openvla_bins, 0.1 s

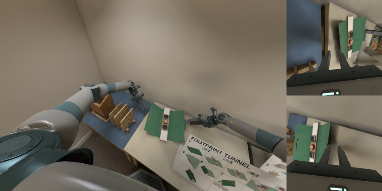R 405 233 833, -48 30 82, 79 56 26, 30. L 13 122 899, 51 82 27, 76 -28 -59, 30. Base. Camera 812, 0 -70 -72

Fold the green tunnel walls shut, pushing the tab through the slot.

129 128 128 128 128 128 60 128 128 128 128 128 128 61 128 128 128
